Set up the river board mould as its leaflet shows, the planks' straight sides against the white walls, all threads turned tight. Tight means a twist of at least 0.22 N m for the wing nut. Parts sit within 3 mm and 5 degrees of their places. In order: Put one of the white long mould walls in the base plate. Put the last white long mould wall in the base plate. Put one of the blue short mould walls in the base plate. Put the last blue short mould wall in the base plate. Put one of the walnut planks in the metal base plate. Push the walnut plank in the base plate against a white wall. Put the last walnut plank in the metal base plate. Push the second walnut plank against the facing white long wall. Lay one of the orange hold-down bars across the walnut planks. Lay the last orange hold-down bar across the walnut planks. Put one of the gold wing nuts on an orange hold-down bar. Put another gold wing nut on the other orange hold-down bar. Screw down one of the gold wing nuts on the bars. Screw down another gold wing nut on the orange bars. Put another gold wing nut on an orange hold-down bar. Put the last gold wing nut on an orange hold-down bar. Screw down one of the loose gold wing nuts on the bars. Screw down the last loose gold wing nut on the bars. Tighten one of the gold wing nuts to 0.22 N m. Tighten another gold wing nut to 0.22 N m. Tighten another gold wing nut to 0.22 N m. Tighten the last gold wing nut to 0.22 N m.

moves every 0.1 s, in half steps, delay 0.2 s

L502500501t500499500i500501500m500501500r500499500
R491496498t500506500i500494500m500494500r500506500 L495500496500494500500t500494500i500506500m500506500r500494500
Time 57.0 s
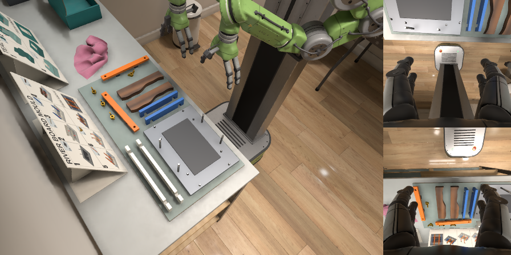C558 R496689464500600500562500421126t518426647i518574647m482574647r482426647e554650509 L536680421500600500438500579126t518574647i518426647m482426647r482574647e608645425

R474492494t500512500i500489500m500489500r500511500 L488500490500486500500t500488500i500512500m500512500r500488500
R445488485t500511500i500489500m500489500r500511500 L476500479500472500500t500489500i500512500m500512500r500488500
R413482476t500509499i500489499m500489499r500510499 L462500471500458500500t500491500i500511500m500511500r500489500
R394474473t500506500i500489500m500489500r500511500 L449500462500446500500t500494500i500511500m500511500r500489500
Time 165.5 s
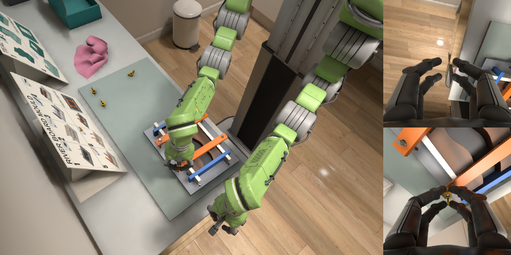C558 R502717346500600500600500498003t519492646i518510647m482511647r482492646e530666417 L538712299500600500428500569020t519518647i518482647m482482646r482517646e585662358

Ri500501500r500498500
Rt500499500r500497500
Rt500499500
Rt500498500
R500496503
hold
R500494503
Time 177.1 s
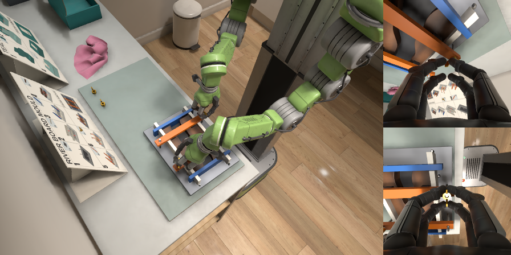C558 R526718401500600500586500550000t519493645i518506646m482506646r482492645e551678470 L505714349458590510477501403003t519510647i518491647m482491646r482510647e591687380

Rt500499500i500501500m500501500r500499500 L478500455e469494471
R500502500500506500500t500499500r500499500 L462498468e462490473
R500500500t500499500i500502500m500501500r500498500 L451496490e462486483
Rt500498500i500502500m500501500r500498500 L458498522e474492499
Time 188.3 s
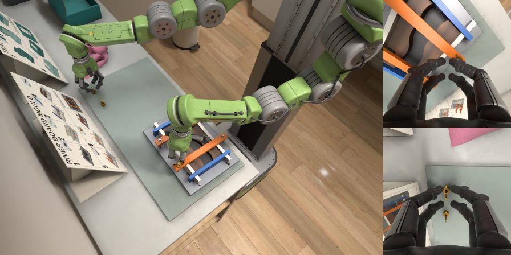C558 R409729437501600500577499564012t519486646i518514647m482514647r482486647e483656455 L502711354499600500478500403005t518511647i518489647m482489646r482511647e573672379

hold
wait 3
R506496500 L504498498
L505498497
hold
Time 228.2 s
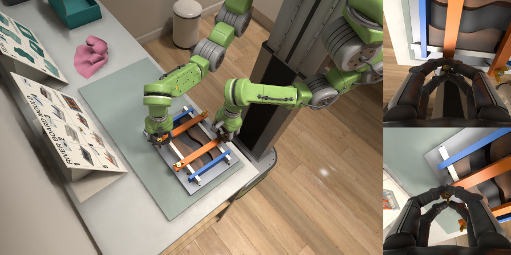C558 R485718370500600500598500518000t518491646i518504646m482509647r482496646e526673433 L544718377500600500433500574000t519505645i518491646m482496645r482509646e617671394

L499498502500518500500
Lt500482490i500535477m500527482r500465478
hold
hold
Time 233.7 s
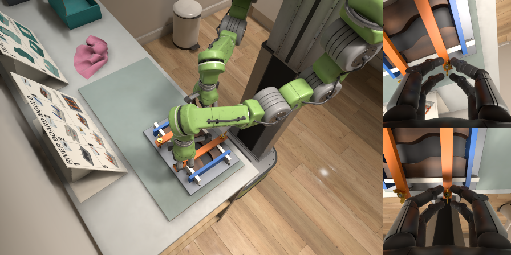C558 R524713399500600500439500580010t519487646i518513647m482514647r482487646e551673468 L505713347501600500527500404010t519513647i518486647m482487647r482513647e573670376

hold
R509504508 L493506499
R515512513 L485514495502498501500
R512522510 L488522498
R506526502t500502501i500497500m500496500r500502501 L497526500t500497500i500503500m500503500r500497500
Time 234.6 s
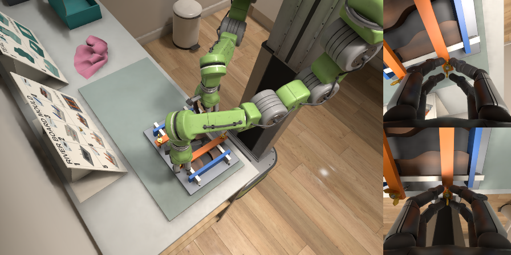C558 R526718401500600500439500580007t519488647i518511647m482511647r482488647e551677470 L503718346500600501527500404006t519510647i518489647m482489647r482511647e571673376

Rt500501499i500500499 L502500501t500494497i500509496m500508496r500492496
Rt500510495i500485493m500485493r500513494 Lt500485492i500522488m500521488r500480488
R502500501t500518490i500471485m500472485r500524486 Lt500478487i500533479m500532480r500469480
Rt500524486i500463477m500464477r500533478 Lt500477486i500534477m500534478r500468479
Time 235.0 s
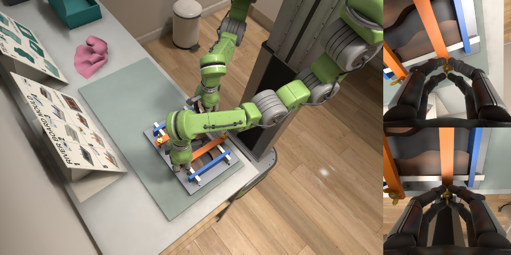C558 R526718401500600500439500580001t519492647i518510647m482509647r482492647e552677470 L503718346500600500527500404001t519508647i518491647m482491647r482508647e572673376

Ri500465477r500532478 Li500533478m500533479
Ri500466478m500467478 Lm500532479
hold
hold
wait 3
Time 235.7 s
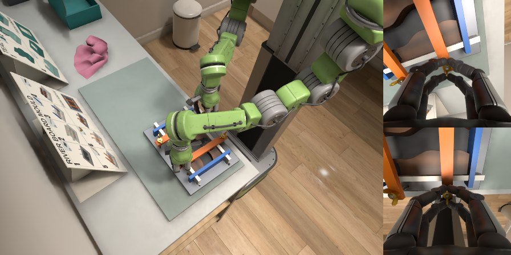C558 R526718401500600500439500580000t519494646i518507646m482507646r482493646e552677471 L503718346500600500527500404000t519506646i518493646m482493646r482507646e572673376

hold
R502498501500520500500e500498497 L502496501500522500500e496506499
R502498501500542500500 L502496501500542500500
R502498501500552500500 L502496501500552500500
R503498500500554500500 L502496501500552500500
R502498501500554500500e498500496 L502496501500552500500
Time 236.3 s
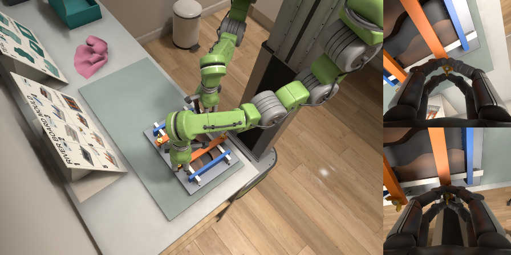C558 R526718401500600500451500587000t519493646i518507646m482507646r482493646e552677471 L503718346500600500513500401000t519506646i518493646m482494646r482507646e571674376

R502498501500554500500 L503496500499554502500
R502498501500554500500e500496497 L503496500499554502500e503496500
R502498501500486500500e498496499 L502498501500486500500
Le493502496
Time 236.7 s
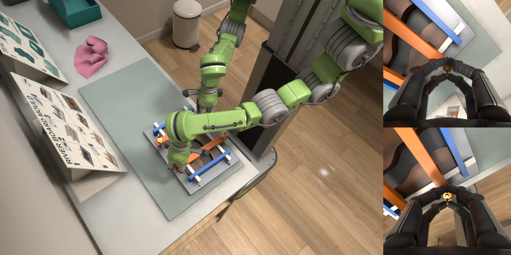C558 R526718401500600500488500599000t519493646i518507646m482507646r482493646e551678470 L503718346500600501476501403000t519506646i518492646m482494646r482507646e572672376

hold
hold
hold
R503498500500522500500
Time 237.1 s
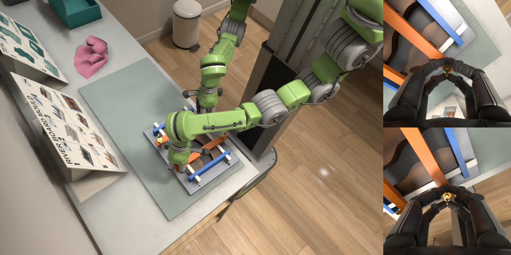C558 R526718401500600500482500598000t519494646i518507646m482506646r482493646e552677470 L503718346500600501481501402000t519506646i518493646m482493646r482507646e572672376

R503498500500544500500
R503498500500554500500e498502499
R503498500500556500500e500492500 Le498500499
R503498500500556500500
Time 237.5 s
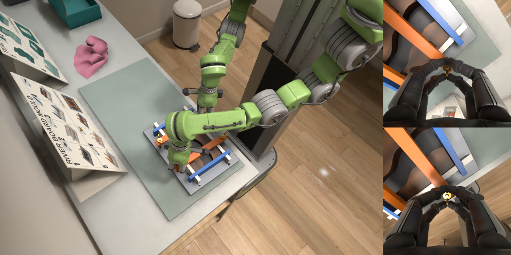C558 R526718401500600500497500600000t519493646i518507646m482507646r482493646e551678470 L503718346500600501481501402000t519506646i518493646m482493646r482507646e572672376

R503498500500554500500
R503498500500554500500
R503498500500556500500
R502498501500556500500
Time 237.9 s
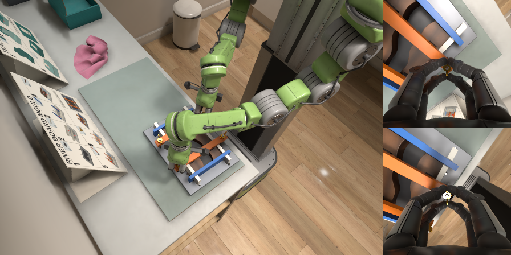C558 R526718401500600500540500592000t519493646i518507646m482507646r482493646e551678470 L503718346500600501481501402000t519506646i518493646m482493646r482507646e572672376

R503498500500556500500
R503498500500554500500
R502496501500554500500
R502496501498556499500
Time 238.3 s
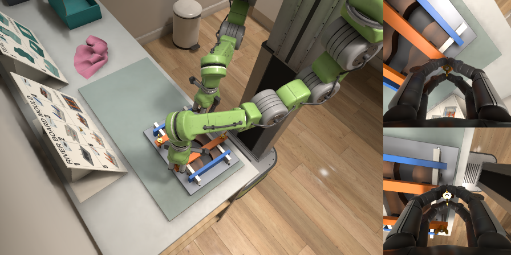C558 R526718401499600500573500569000t519493646i518507646m482507646r482493646e551680469 L503718346500600501481501402000t519506646i518493646m482493646r482507646e572672376

R503498500500556500500
R503498500500554500500
R502496501500554500500
R502496501500556500500
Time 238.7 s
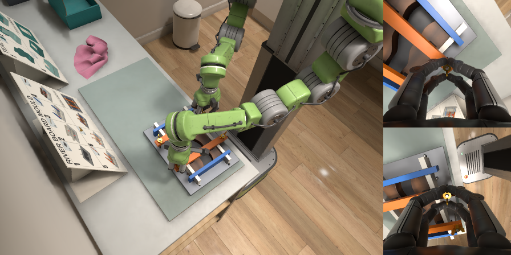C558 R526718401500600500592500540000t519493646i518507646m482507646r482493646e551682469 L503718346500600501481501402000t519506646i518493646m482493646r482507646e572672376

R503498500500556500500t500524485i500468479m500467479
R503496500500556500500
R502496501500556500500
R502498501500556500500
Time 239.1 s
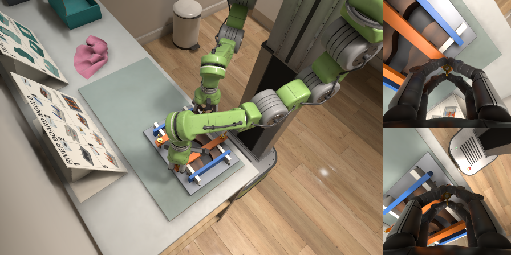C558 R526718401500600500600500501000t519493646i518506646m482507646r482493646e551683468 L503718346500600501481501402000t519506646i518493646m482493646r482507646e572672376

R503496500500556500500
R502496501500556500500
R502498501499556502500
R502498501499556502500i500470480r500530480
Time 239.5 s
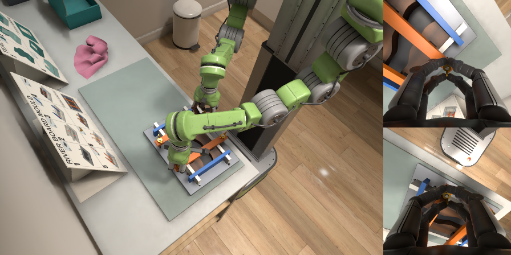C558 R526718401500600501591500458000t519492647i518505646m482507647r482494646e551683468 L503718346500600501481501402000t519506646i518493646m482493646r482507646e572672376

R502496501500554500500
R502500501500500500500t500528484i500474483m500463477r500526483 L502498501500500500500
Rt501530483i500476485m500461476r500523485
hold
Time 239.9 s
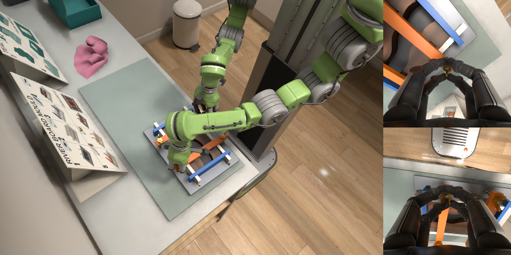C558 R526718401500600500572500430000t517488648i518502645m482512648r482498644e551683468 L503718346500600501481501402000t519506646i518493646m482493646r482507646e572672376

Ri500474483r500525483
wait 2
L502498501500512500500
L502498501499530502500
L502498501499530502500
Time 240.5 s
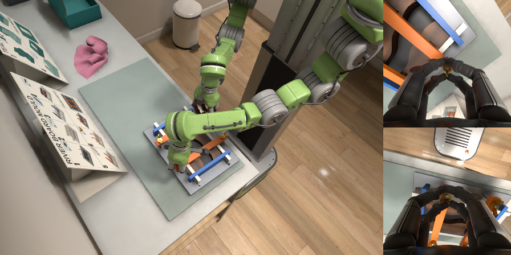C558 R526718401500600500579500439000t518490647i518503646m482510647r482496645e551683469 L503718346500600501481501402000t519506646i518493646m482493646r482507646e572672376

L502498501499516502500
L502498501500506500500m500531480
Rr499525484
hold
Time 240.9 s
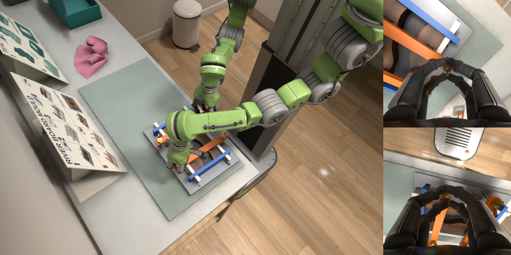C558 R526718401500600500579500439000t518490647i518503646m482510647r482496645e551683468 L503718346500600500465500406000t519506645i518492646m482494646r482507646e572672376

hold
L503498500500514500500
L503498500500534500500
Rt501529483i499474484m499462476r499524485 L502498501500548500500
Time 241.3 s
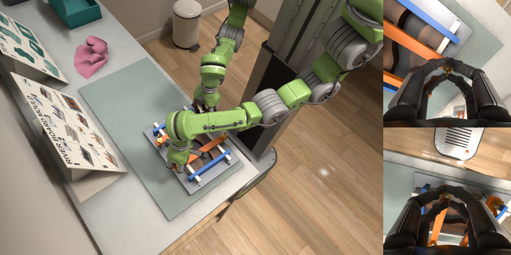C558 R526718401500600500579500439000t518490647i518503646m482510647r482496645e551683469 L503718346500600500464500407000t519506645i518492646m482494646r482507646e572672376

L502498501499552502500
L502498501499554502500
L503498500500554500500t499480488m500529481r500467478
L503498500500554500500
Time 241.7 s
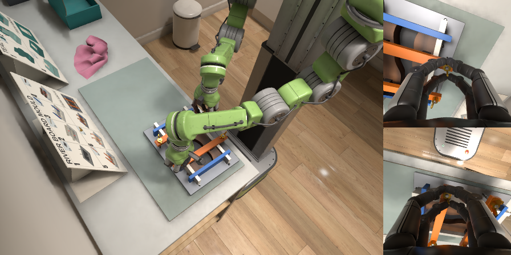C558 R526718401500600500579500439000t518490647i518503646m482510647r482496645e551683469 L503718346500600500440500420000t519505645i518492646m482494645r482508646e572671376

L503498500500554500500
Ri499475484m499462475r499524485 L502498501500546500500
L502498501500532500500
R502500501500500500500i499475484m499462475r499524486 L503498500500490500500i500536477m500527483r500464477
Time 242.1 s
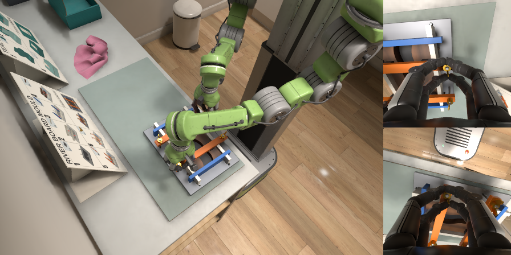C558 R526718401500600500579500439000t518490647i518503646m482510647r482496645e551683468 L503718346500600501412500452000t519504645i518491646m482496645r482510646e573669376

Ri499475484m499462475r499524485
Ri499475484m499462475r499524485
Ri499474484m499462475r499524485
Ri499475484m499462475r499524485
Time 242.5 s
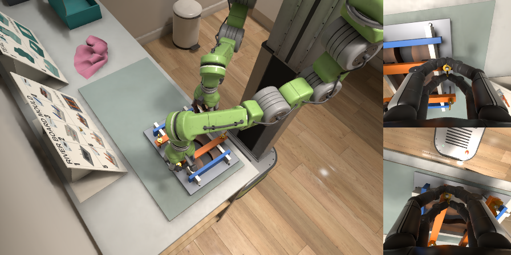C558 R526718401500600500580500440000t518490647i518504646m482510647r482496645e551683469 L503718346500600501413500450000t518505645i518492646m482495646r482508646e572669376

Ri499475485m499462475r499524486 L502498501500506500500
Ri499475485m499462475r499524486 L502498501499522502500
Ri499475485m499462475r499523486 L503498500499528502500
Rt501529482i499475484m499462474r499524485 L503498500499520502500
Ri498475484m499462474r498523485
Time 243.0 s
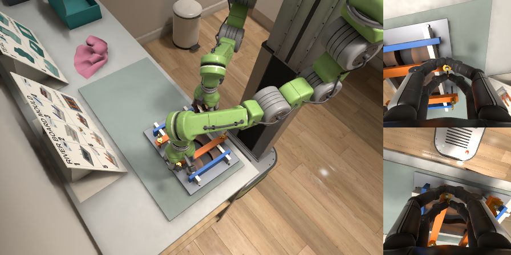C558 R526718401500600500580500440000t518490647i518504646m482510647r482496645e551683469 L503718346500600501411500455000t518504645i518491646m482496646r482509646e573669376

Ri498475485m499462475r498523486 L503498500498504499500
Ri498475484m499462474r498523486 Lt500482490m500526483
Ri498475484m499461474r498523486
R503498500500500500500t501518491i499484492m499475487r499514493 L503498500500500500500t500489494i500523488m500516491r500476488
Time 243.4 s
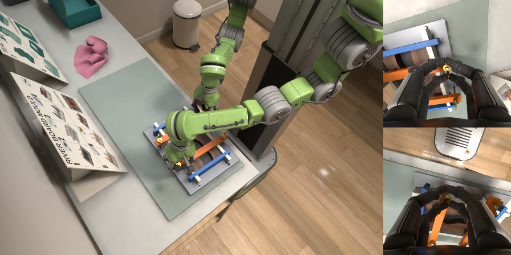C558 R526718401500600500580500440000t518490647i518504646m482510647r482496645e551683469 L503718346500600500408500462000t518504645i518490647m482497645r482510646e573669376

R503498500500490500500t500503499i500497499m500495499r500503499 L503498500500492500500t500498499i500504499m500503499r500495499
R503498500500484500500t500499500i500501500m500501500r500499500e500488503 L503498500500484500500t500501500i500499500m500499500r500501500e498502499
R503498500500482500500t500498500i500501500m500502500 L503498500499482502500t500501500i500499500m500499500
R503498500500484500500t500498499i500501499m500502499r500500499 L502498501500484500500t500501499i500498500m500499499r500502500
